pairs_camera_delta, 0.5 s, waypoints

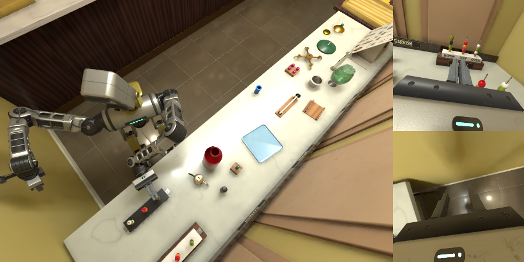R -759 255 877, -34 59 73, -67 -70 26, 45. L -198 315 877, 57 77 -31, -82 51 -25, 5. Base. Camera 1905, 4 -38 -92

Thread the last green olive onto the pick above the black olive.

R: position x=+0 y=+1 z=+0 rotation rx=+0.1 ry=+0.0 rz=+0.0 | L: position x=-1 y=+12 z=+28 rotation rx=+1.0 ry=-0.2 rz=+0.2 grip=+3 | base forward=+0 left=+0 turn_left=+0.0
